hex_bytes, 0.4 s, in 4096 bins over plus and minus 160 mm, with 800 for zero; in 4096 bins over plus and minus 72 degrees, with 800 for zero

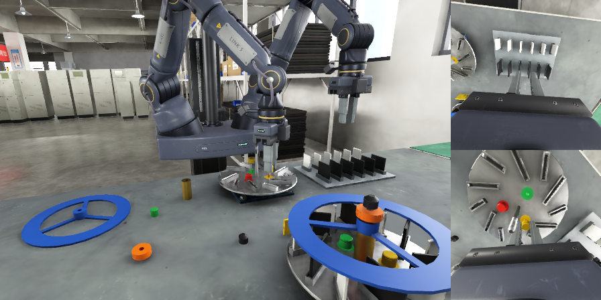R 115 228 624, 0 100 0, 57 0 82, 16. L 356 124 725, 0 100 0, 96 0 28, 19. Base. Camera 296, -1 28 96, 100 3 0

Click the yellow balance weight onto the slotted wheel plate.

8027FE80D8008037F2FEF800800800800800800D43800800800
